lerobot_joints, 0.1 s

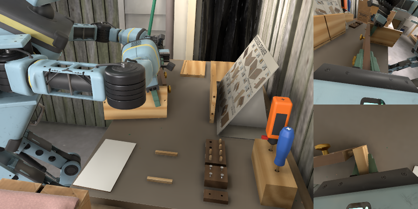R joints 122 35 -91 114 76 -88 -93, 502 -130 92, 24 -3 -97, -14 -99 -1, 15. L joints 107 45 -85 78 -22 64 -90, 568 125 138, -13 -96 -26, -99 14 1, 15. Torso joints 343. Base. Camera 315 -1011 551, 18 87 -46, 98 -21 0
{"right_j1.pos": 122.0, "right_j2.pos": 35.2, "right_j3.pos": -90.8, "right_j4.pos": 114.2, "right_j5.pos": 76.1, "right_j6.pos": -88.3, "right_j7.pos": -92.9, "right_grip.pos": 13, "left_j1.pos": 107.2, "left_j2.pos": 44.8, "left_j3.pos": -84.9, "left_j4.pos": 77.9, "left_j5.pos": -22.1, "left_j6.pos": 63.9, "left_j7.pos": -90.1, "left_grip.pos": 14, "t1.pos": 343.1, "forward.pos": 0.0, "left.pos": 0.0, "turn_left.pos": 0.0}

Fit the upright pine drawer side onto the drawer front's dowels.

{"right_j1.pos": 121.9, "right_j2.pos": 34.7, "right_j3.pos": -90.7, "right_j4.pos": 113.5, "right_j5.pos": 76.5, "right_j6.pos": -88.3, "right_j7.pos": -93.1, "right_grip.pos": 0, "left_j1.pos": 107.2, "left_j2.pos": 44.8, "left_j3.pos": -85.0, "left_j4.pos": 77.9, "left_j5.pos": -22.3, "left_j6.pos": 63.8, "left_j7.pos": -90.1, "left_grip.pos": 0, "t1.pos": 343.0, "forward.pos": 0.1, "left.pos": -0.1, "turn_left.pos": 0.0}
